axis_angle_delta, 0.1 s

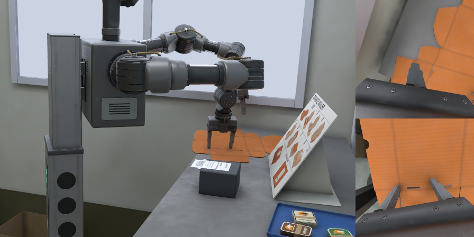R 498 2 17, 5 18 -98, 97 -25 0, 78. L 719 230 102, 19 0 -98, -34 -94 -7, 0. Base. Camera -254 -1545 500, 34 92 -22, 94 -33 4

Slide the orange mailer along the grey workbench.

right position: -1.6 -1.3 -0.6; rotation: -0.20 0.00 0.98 3.6; gripper: 7.9
left position: 0.1 -0.1 0.0
base: 0.0 0.0 0.0
